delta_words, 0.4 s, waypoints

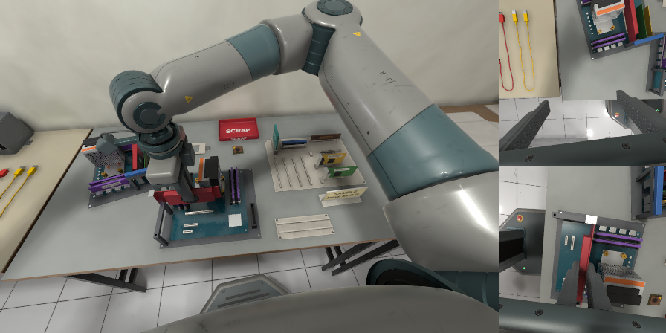R -154 417 243, 1 100 0, -10 0 99, 14. L -553 259 191, 0 100 0, 97 0 23, 128. Base. Head -12 52. Camera 565, 0 79 62, 100 0 0

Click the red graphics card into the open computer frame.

R left 1 down 65 near 1 tipaway 0 close 14 L right 1 B500500500
